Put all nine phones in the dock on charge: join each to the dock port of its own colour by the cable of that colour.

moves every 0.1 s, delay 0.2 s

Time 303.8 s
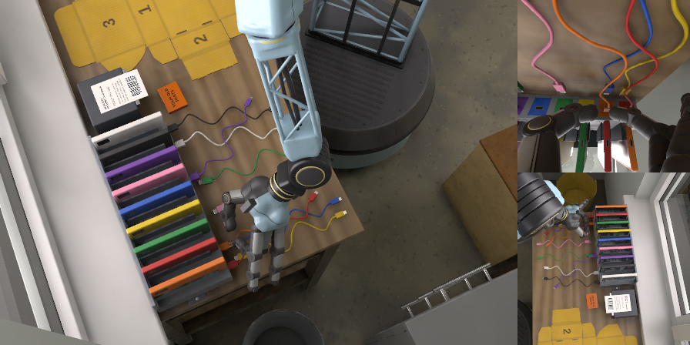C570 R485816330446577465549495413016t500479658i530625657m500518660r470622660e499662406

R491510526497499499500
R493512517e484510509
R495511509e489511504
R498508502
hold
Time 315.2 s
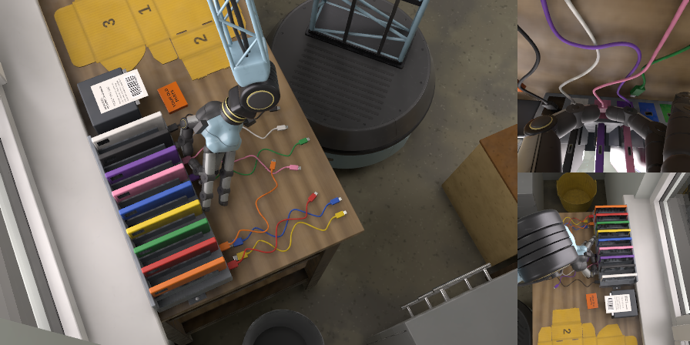C570 R459819373443578472545501411008t500482658i530620661m500513661r470627655e482656427

R501500500i500498501m500501500r500501500
Rt500499500r500499502
Rt500498500i500502499m500502500r500499501
Rt500496500m500504500r500500501
Rt500494500m500505500
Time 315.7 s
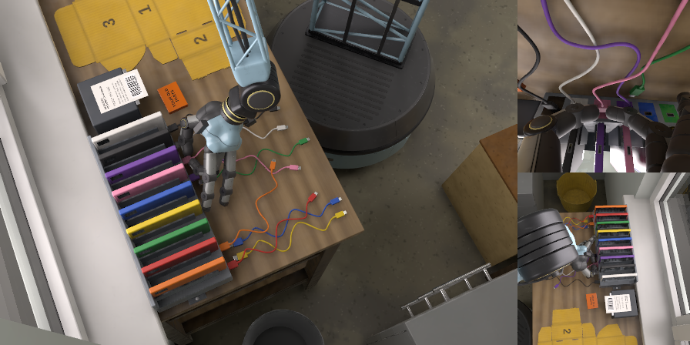C570 R460819373443578472545501411009t500481658i530621660m500513661r470627655e482656426

Ri500498502r500500501
R500499500m500502500r500501500
R502495500
R506489500499501500500t500499500e503491504
R513483495497503499500t500502500i500501499m500501500r500501500e505489503
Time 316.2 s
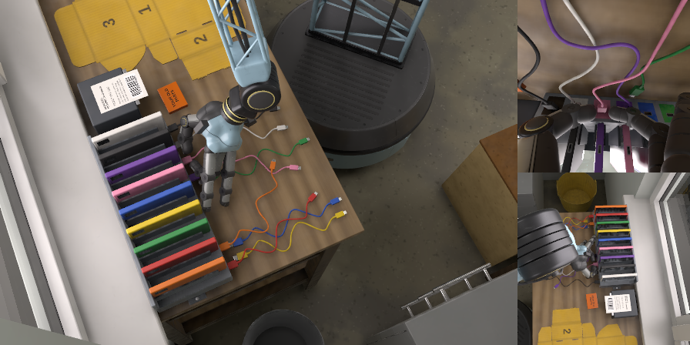C570 R460819373443578472545501411019t500476658i530622660m500518661r470627655e482656426

R518481489494506499500t500503500i500502498r500499501e507489500
R520484483493507499500t500504500i500503497m500500499r500498502e508494496
R519492481493506499500
R514500483495505499500i500505496r500501499
R510507486496503499500
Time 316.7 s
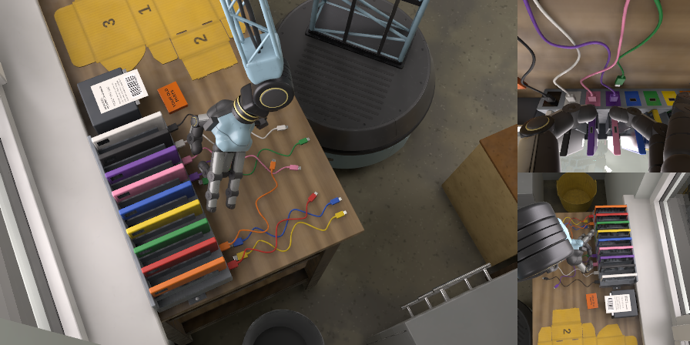C570 R467811369442576471538494408018t500477658i530620661m500519661r470624657e485651427

R505509491
R501508496i500501499
hold
R500502500
hold
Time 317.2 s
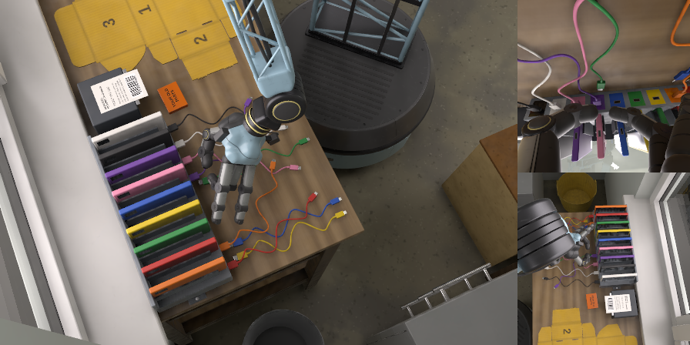C570 R471813363442575469534488407016t500479658i530625657m500518660r470623658e485656423

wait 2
R500502500
R500506500
R500512500500500501500e494513496
R500516500500499501500
R501518500
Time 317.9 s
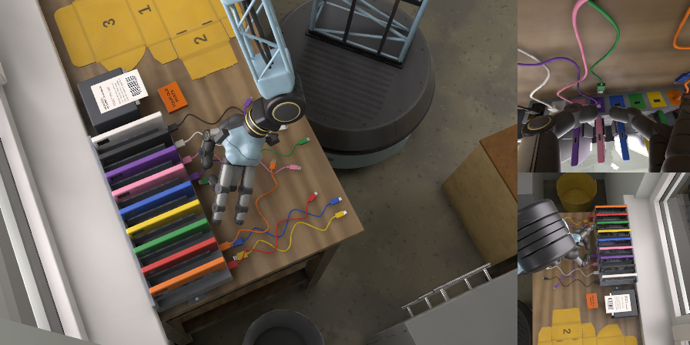C570 R471815362442575469534488407016t500479658i530625657m500518660r470623658e485657422

R500517499
R501514499
R500510500
R501509500
R500507500
